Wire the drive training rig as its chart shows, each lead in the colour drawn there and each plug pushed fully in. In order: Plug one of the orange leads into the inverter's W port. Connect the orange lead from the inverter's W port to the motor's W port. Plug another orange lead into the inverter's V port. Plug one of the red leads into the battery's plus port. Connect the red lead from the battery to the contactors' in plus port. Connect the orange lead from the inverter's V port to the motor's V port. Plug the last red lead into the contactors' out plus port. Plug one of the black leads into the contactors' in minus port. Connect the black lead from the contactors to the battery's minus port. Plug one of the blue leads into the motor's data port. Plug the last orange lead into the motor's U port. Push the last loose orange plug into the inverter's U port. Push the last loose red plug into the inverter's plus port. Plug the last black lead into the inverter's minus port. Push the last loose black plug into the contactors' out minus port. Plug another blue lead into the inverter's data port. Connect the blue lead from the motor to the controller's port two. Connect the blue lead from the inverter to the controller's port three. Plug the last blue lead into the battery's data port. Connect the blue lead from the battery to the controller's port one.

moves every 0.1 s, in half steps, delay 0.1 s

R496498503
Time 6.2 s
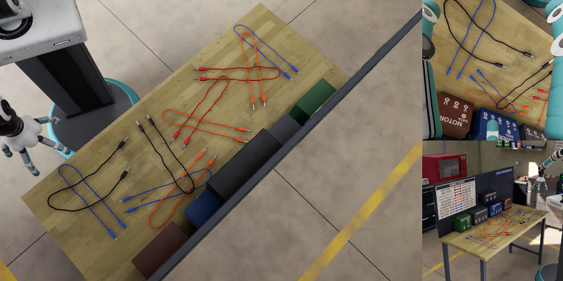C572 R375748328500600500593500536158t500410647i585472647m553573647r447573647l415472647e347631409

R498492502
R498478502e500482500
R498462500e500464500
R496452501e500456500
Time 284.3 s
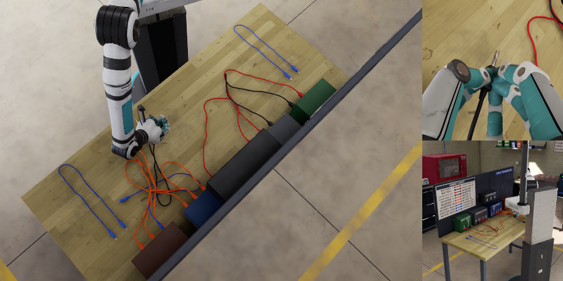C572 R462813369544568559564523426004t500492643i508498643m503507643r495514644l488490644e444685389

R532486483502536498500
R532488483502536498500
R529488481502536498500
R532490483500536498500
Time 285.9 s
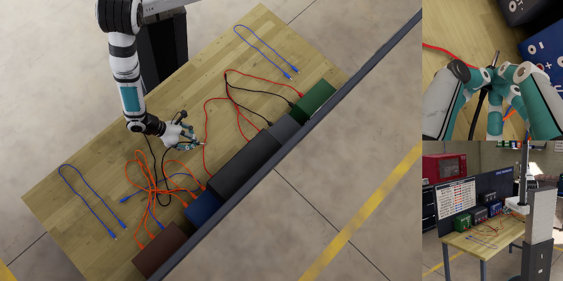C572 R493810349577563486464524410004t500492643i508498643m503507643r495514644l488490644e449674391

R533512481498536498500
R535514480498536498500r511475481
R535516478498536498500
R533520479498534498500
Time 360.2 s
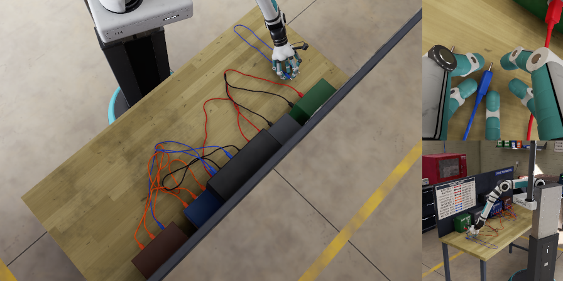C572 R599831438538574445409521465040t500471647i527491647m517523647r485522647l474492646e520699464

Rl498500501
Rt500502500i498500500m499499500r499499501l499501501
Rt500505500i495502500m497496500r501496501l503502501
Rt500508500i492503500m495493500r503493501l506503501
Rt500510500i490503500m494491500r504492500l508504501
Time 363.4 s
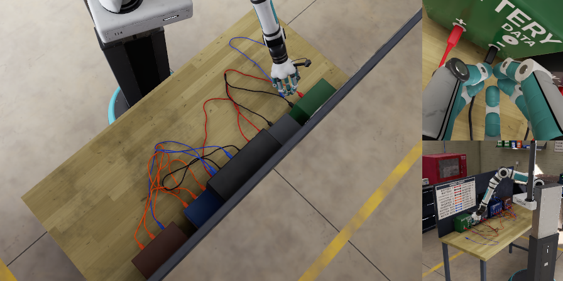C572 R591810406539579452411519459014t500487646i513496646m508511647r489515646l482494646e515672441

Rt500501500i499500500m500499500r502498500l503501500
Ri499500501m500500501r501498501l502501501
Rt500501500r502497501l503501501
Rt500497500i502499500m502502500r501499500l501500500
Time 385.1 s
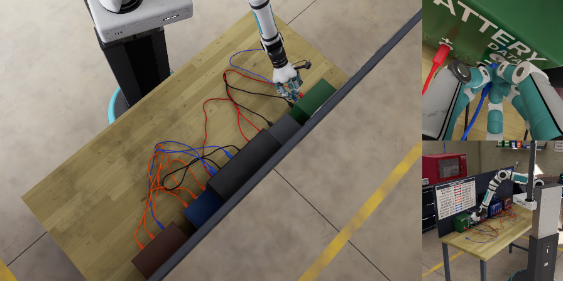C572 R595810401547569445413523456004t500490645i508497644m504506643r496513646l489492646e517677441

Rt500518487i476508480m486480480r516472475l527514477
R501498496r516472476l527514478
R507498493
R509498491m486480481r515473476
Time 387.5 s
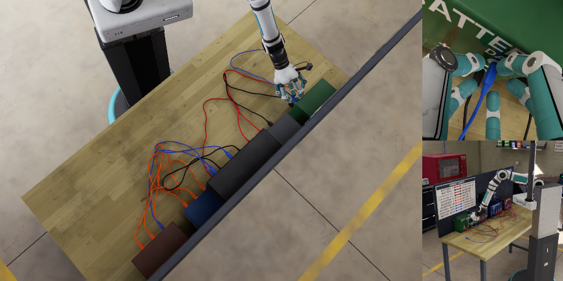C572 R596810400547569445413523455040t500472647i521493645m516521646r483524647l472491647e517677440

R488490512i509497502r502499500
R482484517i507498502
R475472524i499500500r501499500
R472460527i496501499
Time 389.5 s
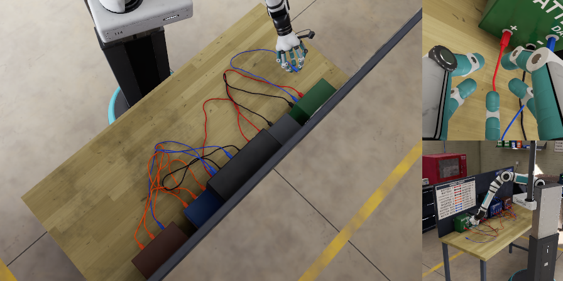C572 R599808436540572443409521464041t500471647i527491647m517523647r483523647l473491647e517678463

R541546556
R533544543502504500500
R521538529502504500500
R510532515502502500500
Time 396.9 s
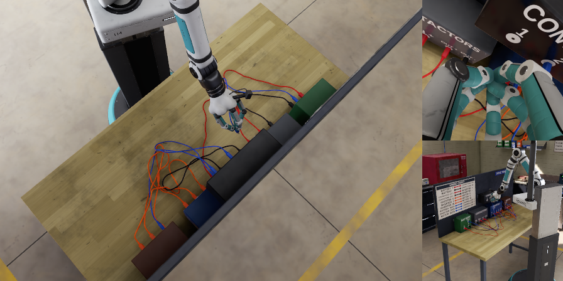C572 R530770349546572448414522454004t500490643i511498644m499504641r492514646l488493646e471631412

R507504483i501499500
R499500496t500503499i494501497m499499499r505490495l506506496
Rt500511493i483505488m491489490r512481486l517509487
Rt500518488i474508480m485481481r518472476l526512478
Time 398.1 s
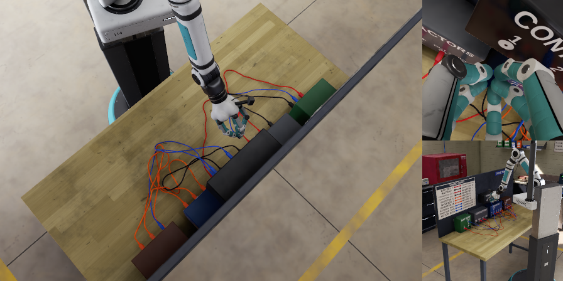C572 R531771346546572448414522454009t500486644i513498645m502507643r492515647l486495646e472633409

Rt500518488i475508480m487482482r518471475l526511478
Rt500509494i485505489m495492493r513478483l516509488
Rt500502499i494502497m501499501r507485491l507506496
Rt500496503i503499503m507507506r498492498l498503501
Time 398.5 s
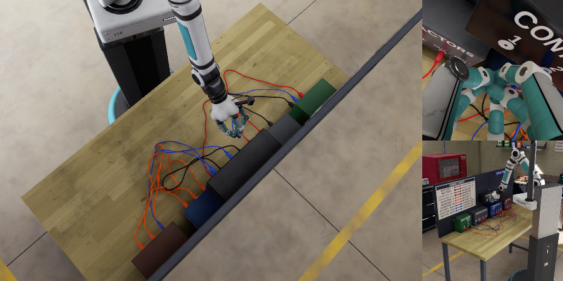C572 R531771346546572448414522454002t500491641i508500641m496503638r497514646l490495644e472633409

Rt500495502i504498503m508508506r497494498l497503501
Rt500492503i507497504m509510508r495497500l493501502
Rt500498502i502499503m506509508
Rt500499502
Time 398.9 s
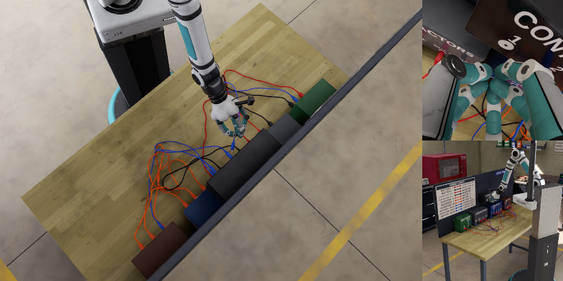C572 R531771346546572448414522454010t500484645i515497646m503507643r491513647l485497646e472633409

Rt500501501i498500500l498499501
Rt500502501i498500500
Rt500503500l500499500
Rt500502499i495501498m497497498r503496498l505500498
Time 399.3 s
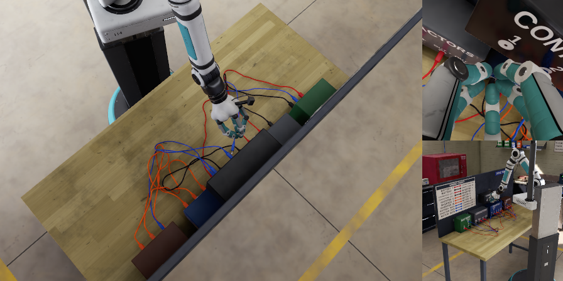C572 R531771346546572448414522454012t500486646i513497647m505511646r491512647l482496647e472633409

Rt500510494i482505489m490486490r511485490l518505490
R496498503t500496501i504498500m503505500r499502500l501499500
R491496509498506498500t500491502i511496501m507510501r496507501l493498502
R486498516498512498500t500487501i514496501m509512501r494510501l489497502
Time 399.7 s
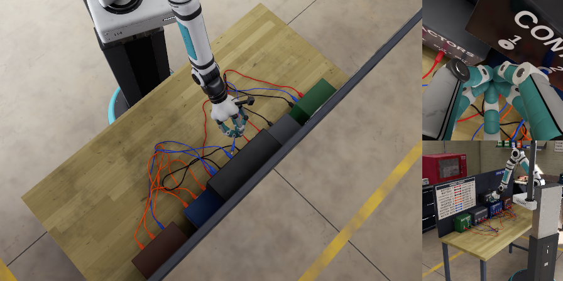C572 R531771346546572447414522454009t500487645i512497646m505510645r491510646l487496645e472633409

R485506521500516500500t500491500m507508501l491497501
R487518522500522500500t500495500i506498500r497505500
R491532522498528498500
R495542521498530498500i501499500
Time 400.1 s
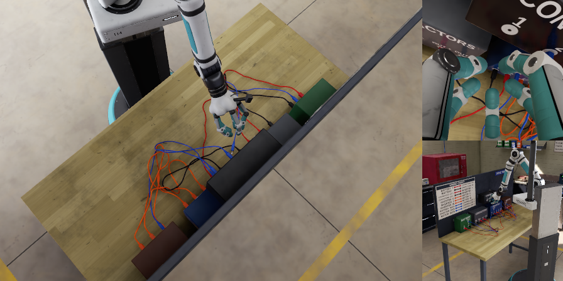C572 R528774351538571441408522467031t500476646i523493646m513520646r486518646l477493647e475634412

R499548520498532500500
R501552518498532500500
R503558516498532498500i499500500m501499500l501500500
R506560511498532498500
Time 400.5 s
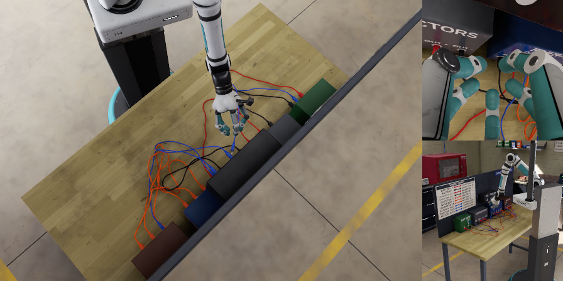C572 R528786354523570432403522490032t500476646i523493646m513520646r486519646l477493647e487642413

R507560509498532500500
R509562509498532500500
R513564506498532498500
R514564502498530498500
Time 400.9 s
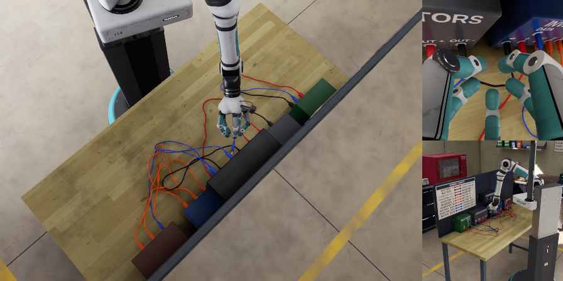C572 R530800356506569428404522514032t500476646i523493646m514520646r486519646l477493647e500657414

R512558498500528500500
R512548496500524500500
R510536496498518500500
R507526495498512500500
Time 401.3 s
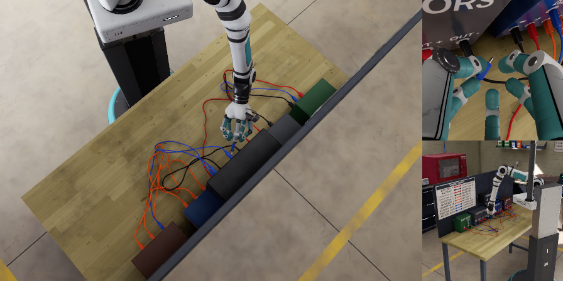C572 R533812355491568427408523533032t500476646i523493646m514520646r486519646l477493647e508672415

hold
R498500500
hold
hold
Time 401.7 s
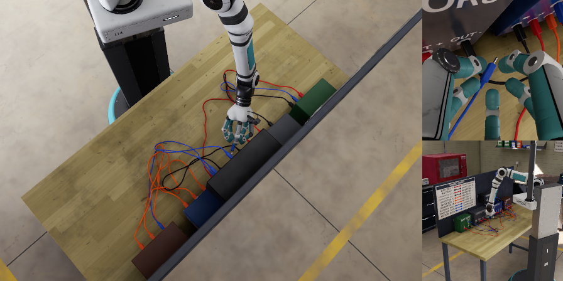C572 R534815354488568427409523536032t500476646i523493646m514520646r486519646l477493647e510676415

R499506508502504498500
R501514516502508498500
R501516520500510500500
R501514518500510500500
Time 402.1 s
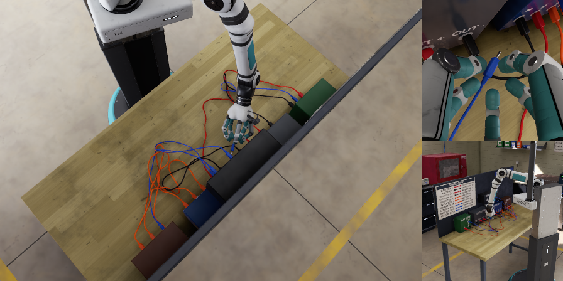C572 R534817357486568428411523540032t500476646i523493646m514520646r486519646l477493647e510678415

R498520511
R496526503
R498524500
R498516500
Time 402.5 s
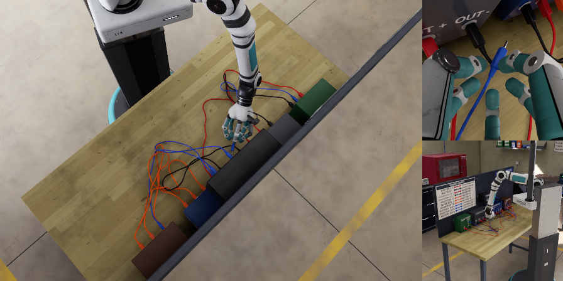C572 R535822358483568429413523543032t500476646i523493646m514520646r486519646l478492647e512683417

R496508503l499501500
hold
Rl497502500
Rt500501500l499502500
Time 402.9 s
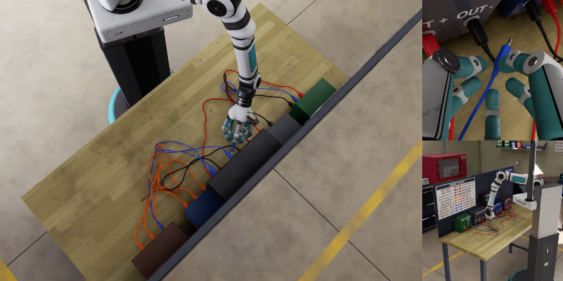C572 R535824358483568429413523543032t500476646i523493646m514520646r486519646l480492646e513685416

Rt500505500i496501500m497497500r503497500l503503501
Rt500508500i493502500m495494500r505494500l506504501
Rt500507500i491503500m494492500r506492500l503502500
R498498500i496501500m498496500r503496500l504502500
Rt500504500i496501500m497496500r502496500l503502500
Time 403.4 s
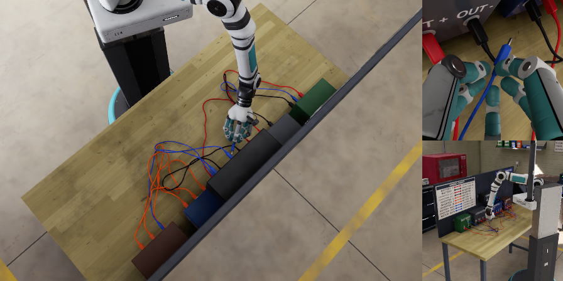C572 R535824359483568429413523543017t500483646i516495647m510514647r490514647l484494646e513685416

Rt500505497i493502496m496494496r504494496l508503496
Rt500501500i499500500m499499500r501499500l500501500
Rt500502499i496501498m497496498r503496498l504502498
Rt500510495i487504492m492488492r509487492l514505492
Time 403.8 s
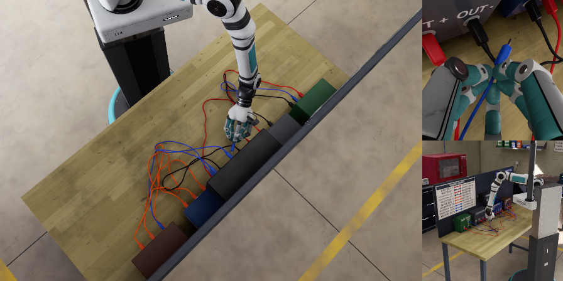C572 R535824358483568429413523543010t500486646i512496645m508510645r492511646l488495646e513685416

Rt500499500i501500500m501501500r499500500l499500500
Rt500505497i492503496m495493495r505492495l508503495
Rt500498502i503499502m502503502r498502501l497500502
R496496501t500502499i497501498m497497498r503496497l504502498
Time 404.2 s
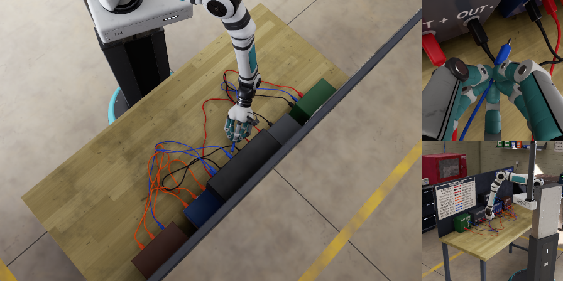C572 R535824358483568429413523543006t500488645i510496644m506508644r494509645l490496645e513685416

R494486503t500509495i488504492m492489492r508488491l513505492
R491474507500502500500t500499501i502500501m501502501r499501501l498500501
R480472515500504500500
R465478524500506500500m502503502r498502502l496500502
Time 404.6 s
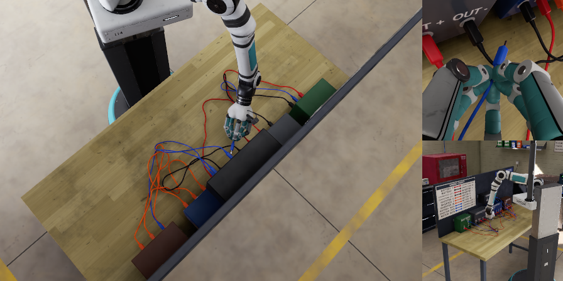C572 R533821359483568429413523544008t500487646i511496645m507509645r493510646l489496646e512683417

R451496536500508500500i501500501r499501501l498500501
R442514546500510500500r500500501
R449532547500510500500r500499500l501500500
R460544543500508500500
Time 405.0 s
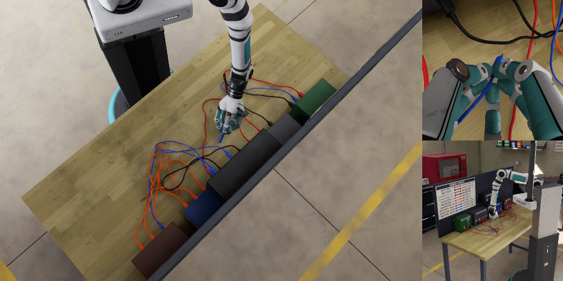C572 R523822368478568430416523549012t500486647i513496646m508511646r491512648l486495647e512679419

R477542534
R488536524500502500500
R495526517500502500500
R498516511
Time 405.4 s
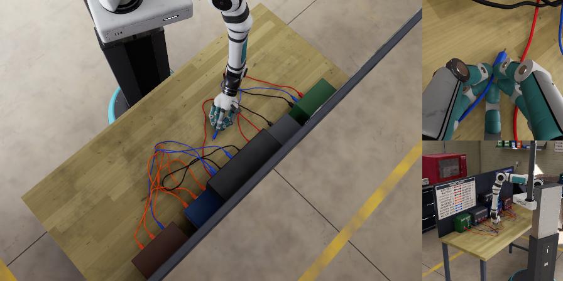C572 R519831374476568431417523551012t500486647i513496646m508511646r492511647l487495647e515687423

R501508506
R501504504
hold
hold
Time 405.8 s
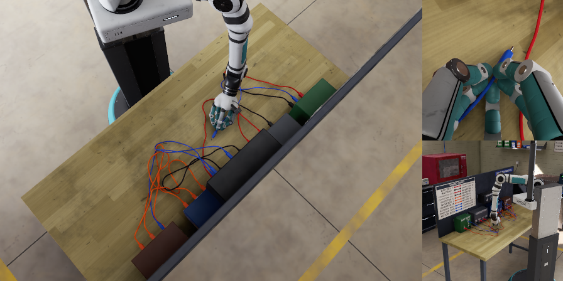C572 R519833375476568431418523552011t500486647i513496646m508511646r492511647l487495647e516690424

hold
R498496500t500497500i503499500m502503500r498503499l497499500
R498492500t500494500i506498500m504506500r495507499l493498500
R496492501t500491500i509497500m506508500r494509500l490497500
R496492501t500489500i511496501m507509501r493509501l489497500
R498492500t500491500i509497501m505507501r495507501l491497500
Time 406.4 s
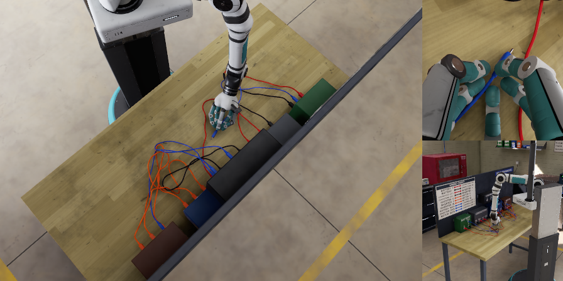C572 R519832375476568431418523552023t500480647i518494646m511516646r488516646l482494647e516689424

R498494500i506498500r495506500
R498494502
R498494500r497504501l497500501
R495490497r498502501l499500500
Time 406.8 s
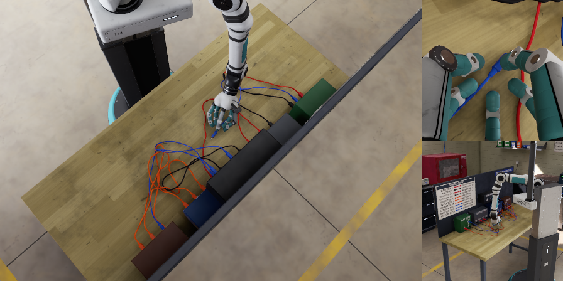C572 R519831375476568431418523552040t500472647i527491647m516522647r484523646l474491646e516688424

R493486493r500500501
R492484487r501499500
R491484481
R490486477r501499500
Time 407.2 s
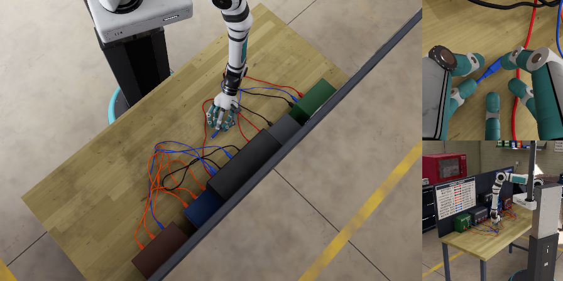C572 R518829373476568431418523552041t500471647i527491646m516522647r482524647l473491646e515686423

R489492480
R492496487
hold
hold
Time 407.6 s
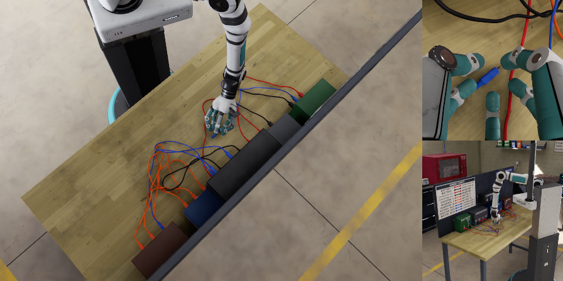C572 R517827369476568431418523552041t500471647i527491646m516522647r483523647l473491646e513684419

hold
R496498499502512498500
R493498495504526497500
R493500493504530497500
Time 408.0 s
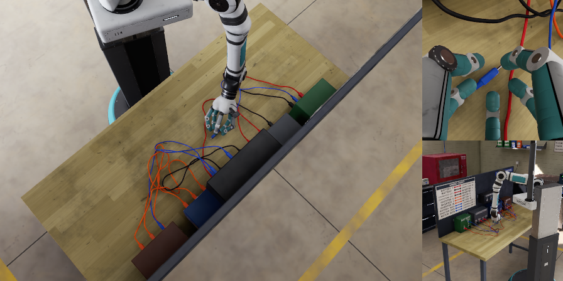C572 R517827369474569432420523555040t500471647i527491646m516523647r483523647l473491646e513684419

R493500493504528497500
R493500495504528497500
R493500495504530497500
R493500493504530497500
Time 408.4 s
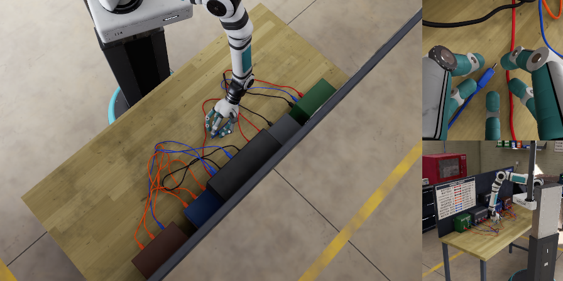C572 R515827368461571442434523572040t500471647i527491646m516523647r483523647l473491646e512685416

R495500493504530497500
R495500495504528497500
R495502497504526497500
R496510499504516499500
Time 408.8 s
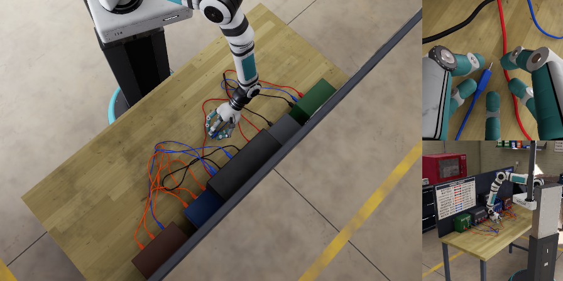C572 R514828367450574454453521585040t500471647i527491646m516523647r483523647l473491646e511687412

R498516500502506500500
R498516500
R496512503
R496506503
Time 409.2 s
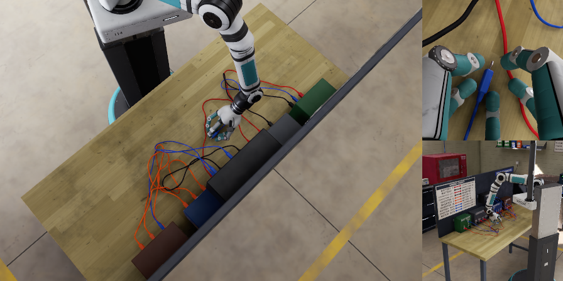C572 R514831366447574459460520589040t500471647i527491646m516523647r484523647l473491646e511691410

hold
Rr496502501
Rt500502500i499501500m498498500r498499501l498502502
Rt500506500i495502500m496495499r500496501l502503501
Rt500509500i492503500m494492499r503493501l505503501
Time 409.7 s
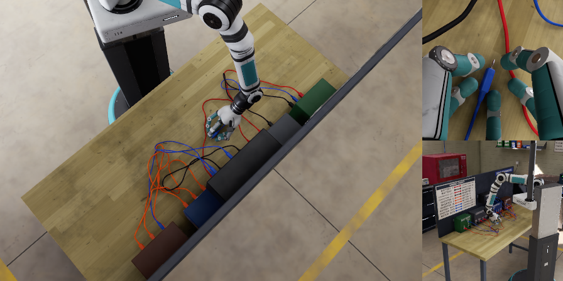C572 R514832367448575459460520589037t500473647i527491646m515522647r486521646l476490646e511691410

Rt500510500i490503500m494491500r504492501l507504501
Rt500511500i489503500m493491500r506491500l509504501
Rt500506500m497496500r500499500l498501500
Rt500506499m497496499l497501499
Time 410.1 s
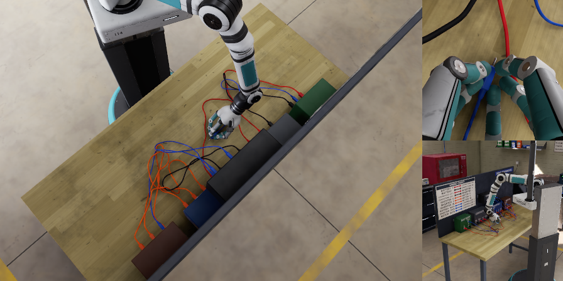C572 R514832367447575459459520589015t500485647i516495647m508512647r491515648l483492648e511692410

R498498500t500503498i497501498m498496498r502493497l506504497
Rt500509495i488504492m492488492r510484491l517507492
Rt500515490i478507484m486481484r516476483l527511484
Rt500516489i478507483m486481482r514476481l526512482
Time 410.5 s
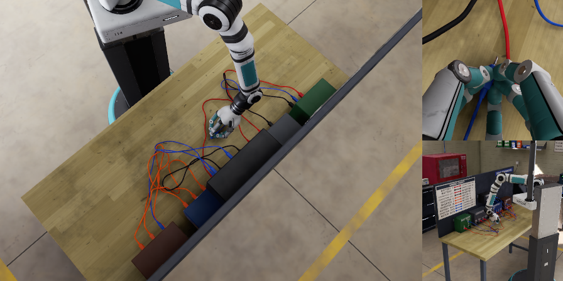C572 R514832366447575459459520589005t500491645i510496645m505507644r495513646l487492645e511692410

Rt500517487i475509479m485480479r515473477l527514478
Rt500516488m485480480
hold
hold
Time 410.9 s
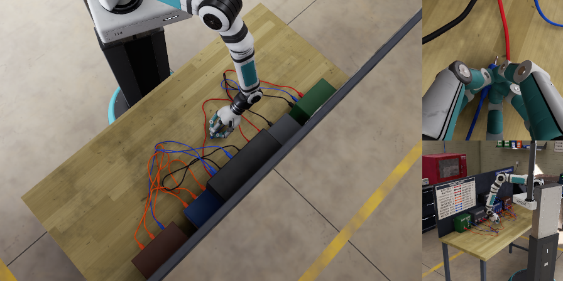C572 R514832366447575459459520589001t500493643i509497644m504505643r496512645l489492645e511692410

hold
Rt500513491i479507484m488483484r512477481l523513482
Rt500509494i483506489m490487489r509480486l519512487
hold
R498492500500498500500i483506488
R498486500500494500500
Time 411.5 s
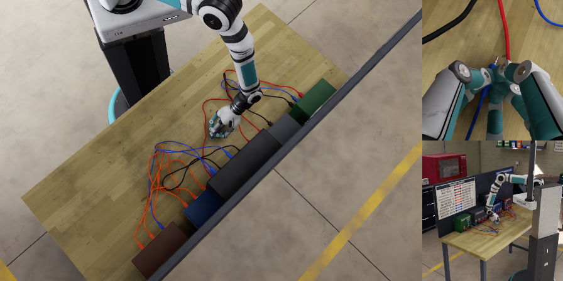C572 R514832366447575459459520589002t500493643i510497644m504505643r496512645l489492645e511692410

R498478500500488500500
R498470500498484500500
R498460500498480500500
R500454498500474500500
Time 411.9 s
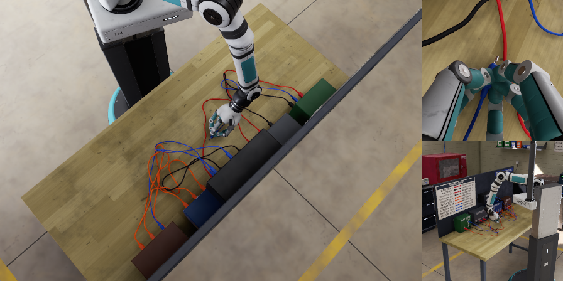C572 R514828366451574455452521585002t500492643i510497644m504505643r496512646l489492645e511687411

R503446495500470500500
R503440493498468500500
R503438493498466500500
R503438491498466502500
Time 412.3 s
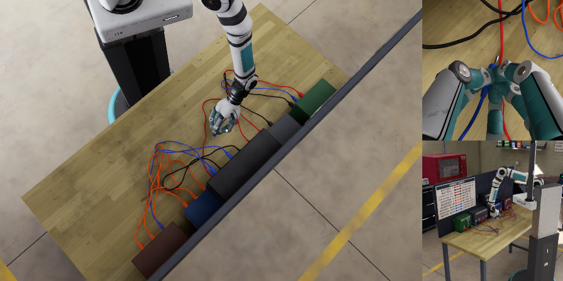C572 R516817365462574444435521573002t500492643i510497644m504505643r496512646l489492645e508674414

R502440489498466502500
R504442489498466500500
R504442489498466500500
R504442489498464500500
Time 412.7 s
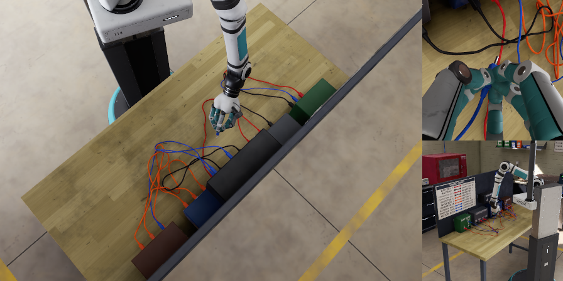C572 R517804362477573436418521553002t500492643i510497644m504505643r496512646l489492645e503661416

R506444487498464500500
R506446487498466500500
R508446485498466498500
R508448485500466498500
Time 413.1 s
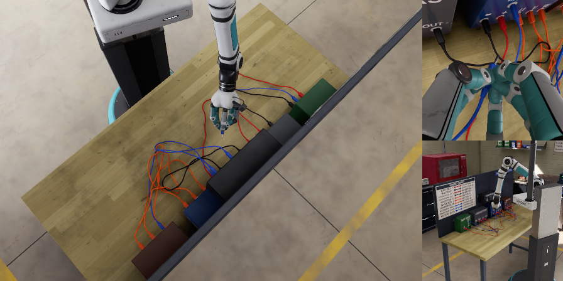C572 R520792359495572431406521528002t500493643i510497644m504505643r496512646l489492645e495649416

R508450485500466500500
R510452484498466500500
R511454482498466498500
R511458480498466498500
